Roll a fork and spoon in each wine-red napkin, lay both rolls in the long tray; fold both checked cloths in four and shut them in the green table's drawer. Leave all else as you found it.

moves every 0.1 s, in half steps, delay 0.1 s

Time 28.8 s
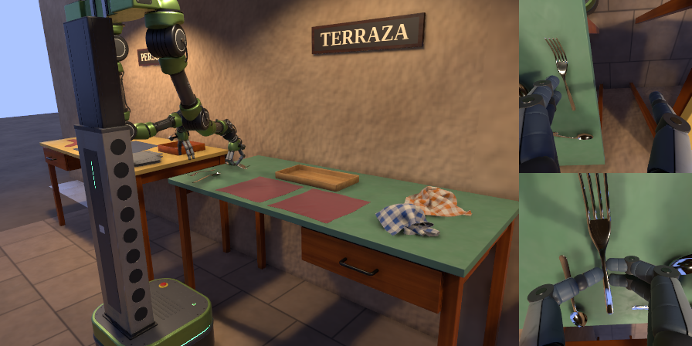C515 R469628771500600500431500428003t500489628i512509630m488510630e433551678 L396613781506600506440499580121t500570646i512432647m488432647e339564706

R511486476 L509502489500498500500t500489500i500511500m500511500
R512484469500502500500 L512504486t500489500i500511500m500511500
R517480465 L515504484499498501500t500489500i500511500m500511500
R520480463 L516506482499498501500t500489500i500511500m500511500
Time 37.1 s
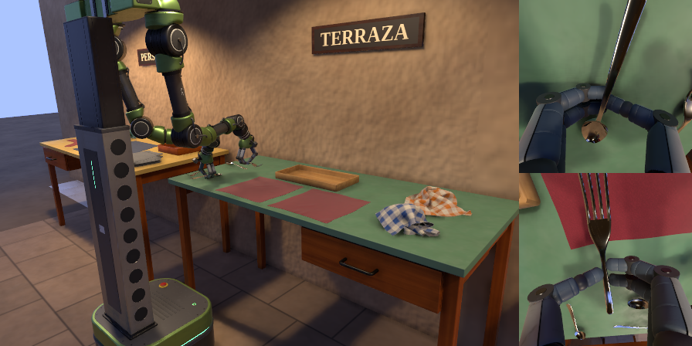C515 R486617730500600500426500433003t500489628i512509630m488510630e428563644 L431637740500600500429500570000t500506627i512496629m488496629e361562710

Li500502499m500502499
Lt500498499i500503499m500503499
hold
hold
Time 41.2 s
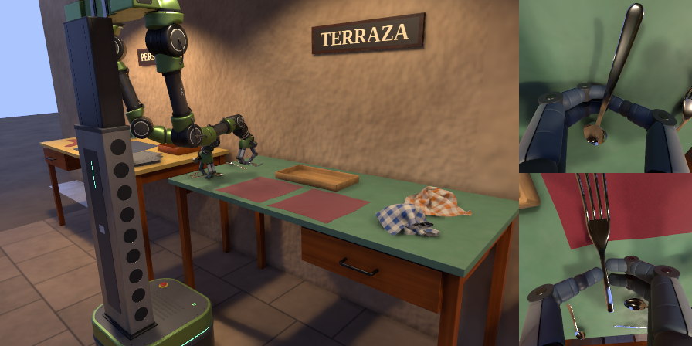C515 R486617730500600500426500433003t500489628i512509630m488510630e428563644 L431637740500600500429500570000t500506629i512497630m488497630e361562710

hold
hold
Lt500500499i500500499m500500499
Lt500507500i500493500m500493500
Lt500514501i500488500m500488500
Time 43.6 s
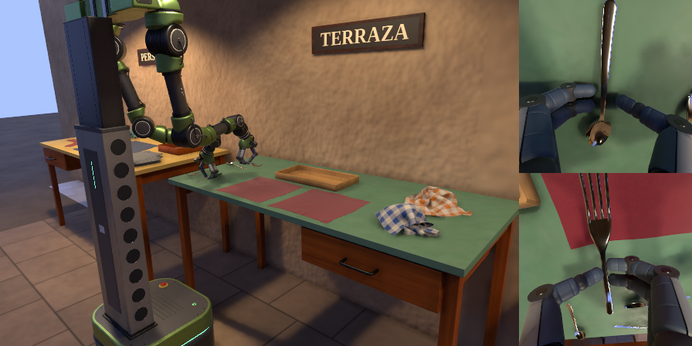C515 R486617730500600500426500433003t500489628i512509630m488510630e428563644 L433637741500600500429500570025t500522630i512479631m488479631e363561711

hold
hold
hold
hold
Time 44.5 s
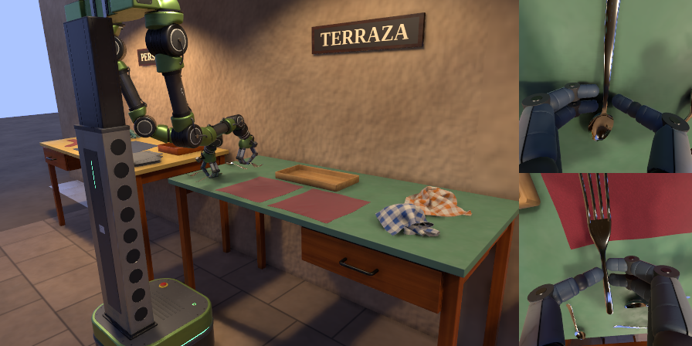C515 R486617730500600500426500433003t500489628i512509630m488510630e428563644 L435637742500600500429500570015t500517629i512484631m488484631e365561712

Lt500495500i500505500m500505500
Lt500495500i500505500m500505500
Lt500495500i500505500m500505500
Lt500499500i500501500m500506500
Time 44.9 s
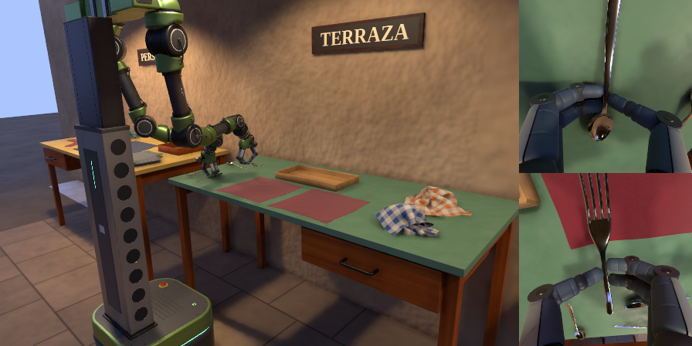C515 R486617730500600500426500433003t500489628i512509630m488510630e428563644 L434637742500600500429500570004t500511630i512489631m488490631e365561711

Lt500499499i500501499m500501499
Ri500496497 Lt500497497i500503498m500502498
Lt500494496i500505497m500502497
Lm500504497
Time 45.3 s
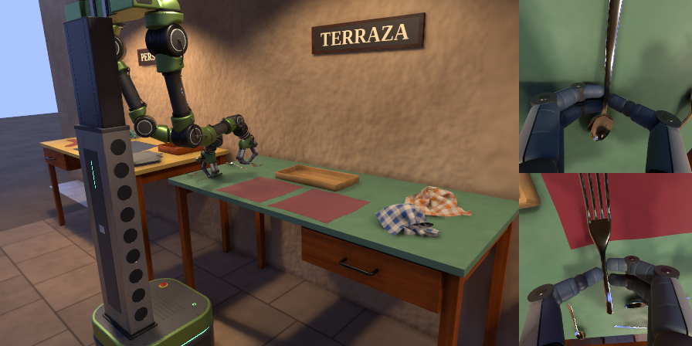C515 R486617730500600500426500433003t500489628i512509630m488510630e428563644 L434637742500600500429500570002t500510629i512490631m488491631e365561711

hold
hold
Lt500497499i500503499
Lm500502500
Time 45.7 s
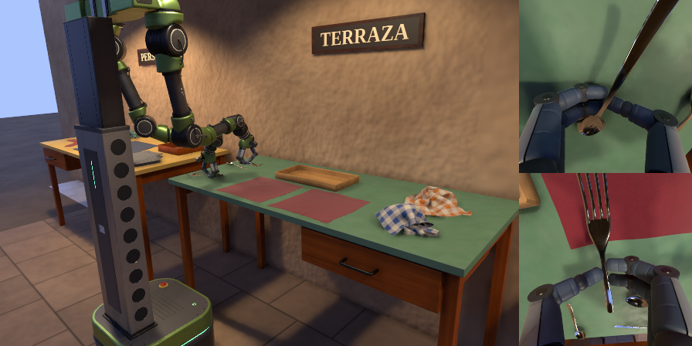C515 R486617730500600500426500433003t500489628i512509630m488510630e428563644 L434637742500600500429500570000t500506627i512494629m488494629e365561711

Lt500498500
Li500502500
Lt500498499m500502499
Lt500498499m500503499
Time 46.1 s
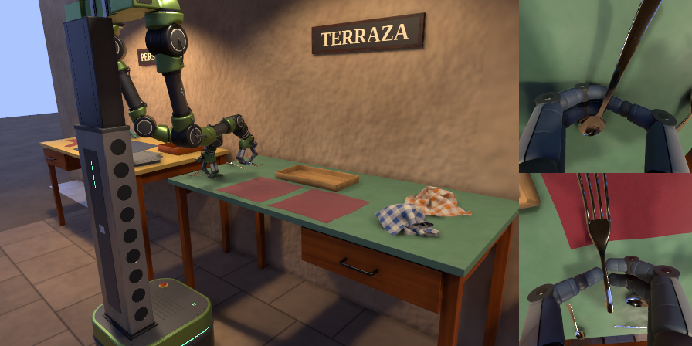C515 R486617730500600500426500433003t500489628i512509630m488510630e428563644 L434637742500600500429500570000t500505627i512495629m488495629e365561711

Lt500497499i500502499
hold
Li500503499
hold
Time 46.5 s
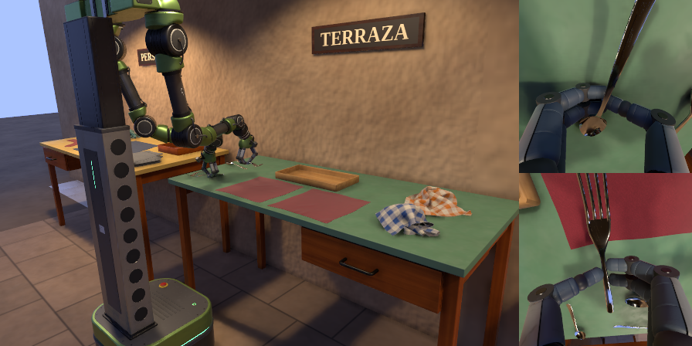C515 R486617730500600500426500433003t500489628i512509630m488510630e428563644 L434637742500600500429500570000t500504627i512495629m488496629e365561711

Lm500503499
hold
hold
L497500500t500499499i500501499m500501499
Lt500507501i500493501m500493501
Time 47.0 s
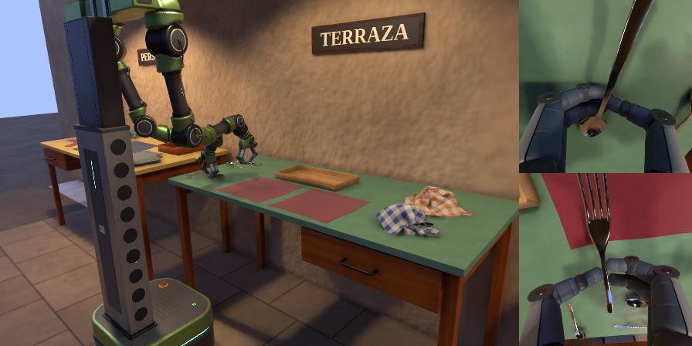C515 R486617730500600500426500433003t500489628i512509630m488510630e428563644 L434637742500600500429500570000t500504628i512496629m488496630e365561711

L497502500t500514501i500485501m500488500
Lt500514502i500483501m500483501
L499500499t500513501m500485500
Lm500488500
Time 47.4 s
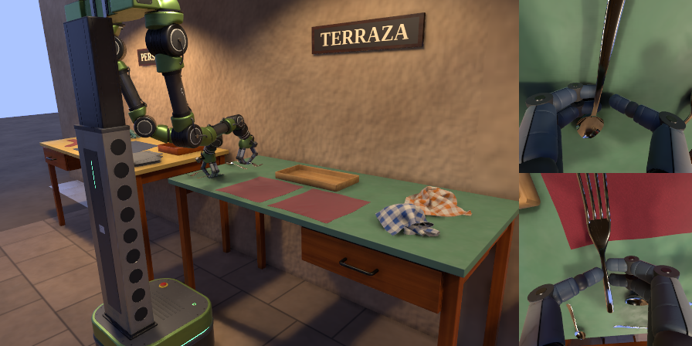C515 R486617730500600500426500433003t500489628i512509630m488510630e428563644 L434637742500600500429500570014t500516629i512484630m488485630e365561712

Lm500495500
Lm500499500
Lm500502500
hold
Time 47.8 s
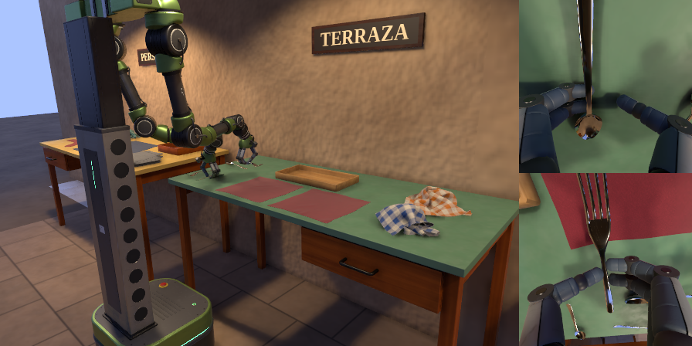C515 R486617730500600500426500433003t500489628i512509630m488510630e428563644 L434637742500600500429500570030t500523629i512478631m488475630e365561712

hold
L499492499
L496484498
L494472497
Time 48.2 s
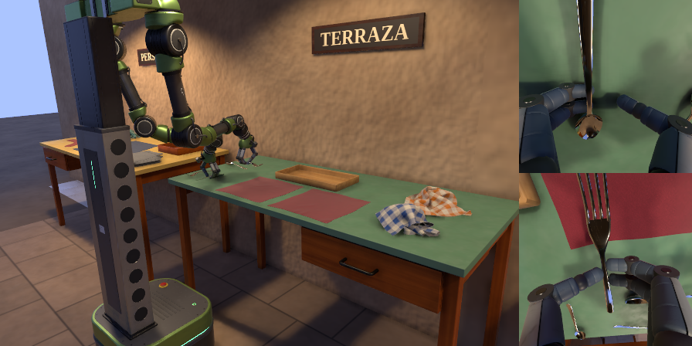C515 R486617730500600500426500433003t500489628i512509630m488510630e428563644 L434637742500600500429500570029t500523629i512478631m488477630e365561711

L493464496
L496464496m500501500
L497468497
L497480497
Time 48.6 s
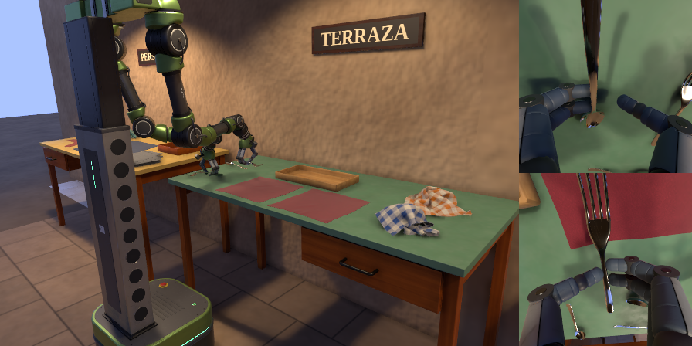C515 R486617730500600500426500433003t500489628i512509630m488510630e428563644 L434632741500600500429500570029t500523629i512478631m488477631e363561711

hold
hold
Ri500497499m500496499
hold
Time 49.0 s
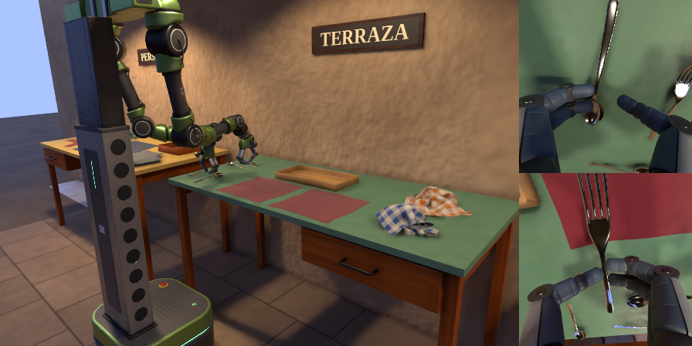C515 R486617730500600500426500433003t500489628i512509630m488510630e428563644 L434630741500600500429500570029t500523629i512478631m488478630e363561711

hold
Lt500503502i500498502m500498502
Lt500514512i500487511m500487511
Lt500532517i500469517m500469517
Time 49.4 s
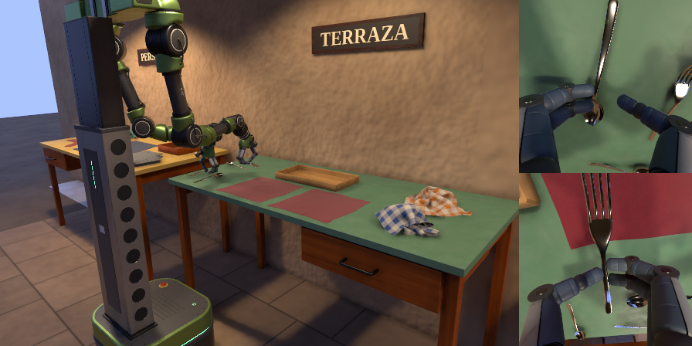C515 R486617730500600500426500433003t500489628i512509631m488509631e428563644 L434630741500600500429500570029t500524630i512477631m488477631e363561711

Lt500542513i500461513m500461513
Lt500535504i500467505m500467505
Lm500481500
Lt500509499i500488499m500488499
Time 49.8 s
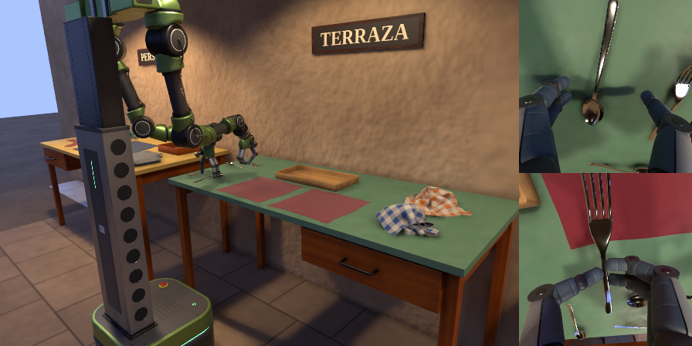C515 R486617730500600500426500433003t500489628i512509631m488509631e428563644 L434630741500600500429500570111t500566647i512438648m488438648e363561711

Li500493499
Lt500502500
Lt500490500i500509500m500509500
Lt500488500i500512500m500512500
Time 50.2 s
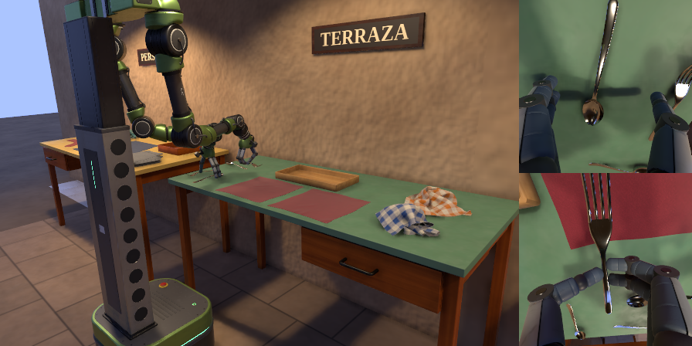C515 R486617730500600500426500433003t500489628i512509631m488509631e428563644 L434630741500600500429500570126t500575646i512426647m488427647e363561711

Lt500489499i500511499m500510499
Lt500490499i500510499m500510499
Lt500489500i500511500m500511500
Lt500488500i500512500m500512500
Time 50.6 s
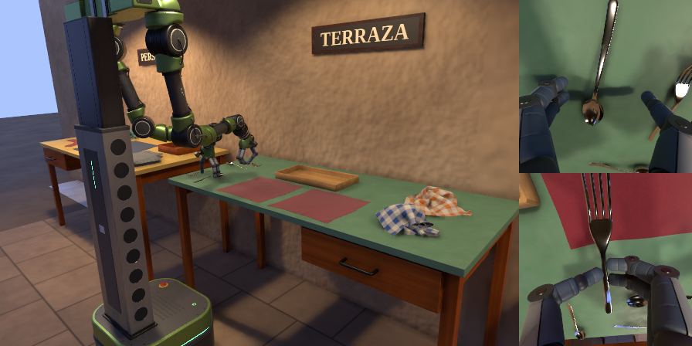C515 R486617730500600500426500433003t500489628i512509631m488509631e428563644 L434630741500600500429500570100t500559645i512442647m488442647e363561711

Lt500488500i500512500m500512500
Lt500488500i500512500m500511500
Lt500488500i500512500m500512500
Lt500488500i500512500m500512500
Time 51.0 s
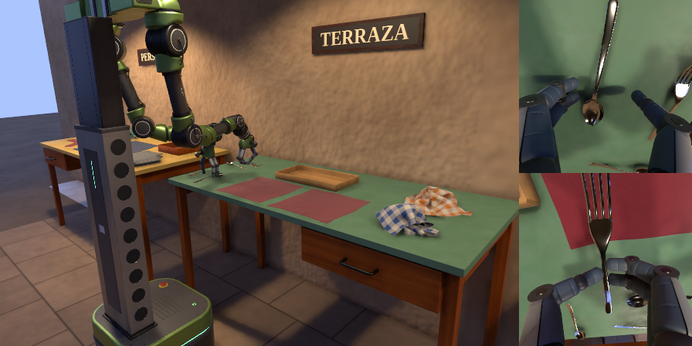C515 R486617730500600500426500433003t500489628i512509631m488509631e428563644 L434630741500600500429500570071t500544646i512457647m488456647e363561711

Lt500488500i500512500m500512500
Lt500488500i500512500m500512500
Lt500488500i500512500m500512500
Lt500498500i500502500m500502500
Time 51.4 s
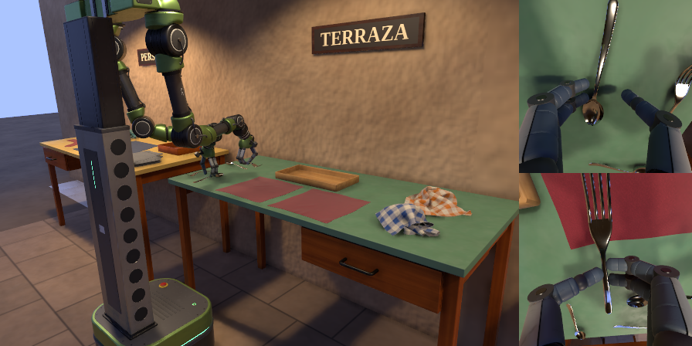C515 R486617730500600500426500433003t500489628i512509631m488509631e428563644 L434630741500600500429500570042t500530646i512471647m488470647e363561711

Lt500495499i500504499m500504499
Lt500499500i500501500m500501500
Lt500495499i500504499m500504499
Lt500498500i500502500m500503500
Lm500501500
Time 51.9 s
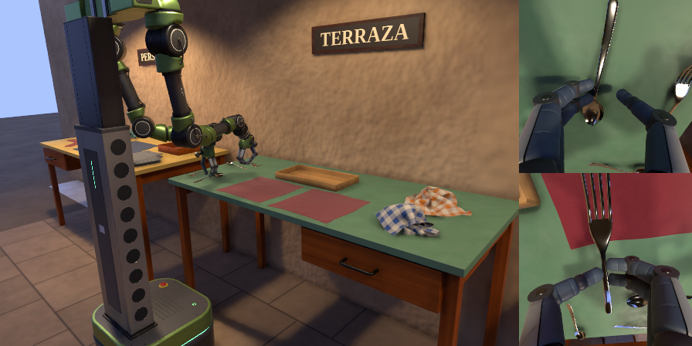C515 R486617730500600500426500433003t500489628i512509631m488509631e428563644 L434630741500600500429500570030t500523645i512476646m488476646e363561711

Lt500496499i500503499m500503499
Lt500499500i500500501m500501500
Lt500497500i500502500m500503500
Lt500501501i500499501m500499501
Rt500504499i500496498m500496498 Lt500497499i500503499m500502499
Lt500502500i500501500m500500501
